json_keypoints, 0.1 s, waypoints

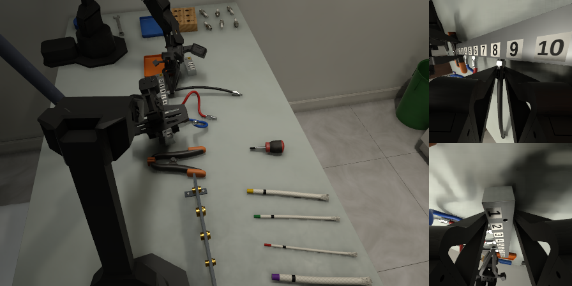R 212 -41 22, 22 38 -90, -98 12 -18, 30. L 269 127 27, -20 -71 -67, 23 63 -74, 10. Camera 151 -651 672, 20 62 -76, 95 -32 0
{"right": {"points": [186.0, -86.7, 129.3, 236.3, -43.9, 26.0, 187.6, -37.7, 17.0]}, "left": {"points": [292.5, 213.0, 107.2, 272.1, 136.9, 15.5, 265.1, 117.8, 37.8]}}

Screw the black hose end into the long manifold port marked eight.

{"right": {"points": [186.9, -87.6, 129.1, 235.1, -44.1, 25.6, 190.5, -38.4, 17.3]}, "left": {"points": [293.6, 213.3, 107.5, 274.6, 141.2, 11.0, 264.7, 114.0, 42.9]}}
